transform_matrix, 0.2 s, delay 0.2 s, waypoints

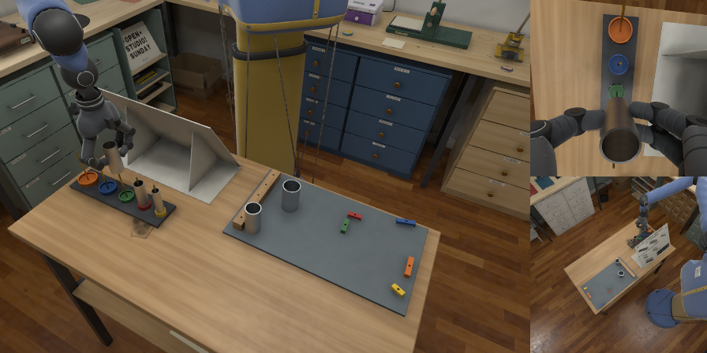R 472 -644 174, -3 2 -100, -73 69 3, 27, tips 0 -27 158, 15 21 160, -15 24 160. Base. Camera 1317 -474 853, -68 22 -70, 28 96 3
matrix: -0.686 -0.727 -0.026 0.472 -0.728 0.685 0.019 -0.644 0.004 0.032 -0.999 0.174; gripper: 0.027; thumb: 0.000 -0.027 0.158; index: 0.015 0.021 0.160; middle: -0.015 0.024 0.160
base: 0.000 0.000 0.000

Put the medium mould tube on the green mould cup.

matrix: -0.686 -0.728 0.005 0.472 -0.728 0.686 0.004 -0.644 -0.006 -0.001 -1.000 0.114; gripper: 0.013; thumb: 0.000 -0.013 0.153; index: 0.015 0.008 0.154; middle: -0.015 0.010 0.153
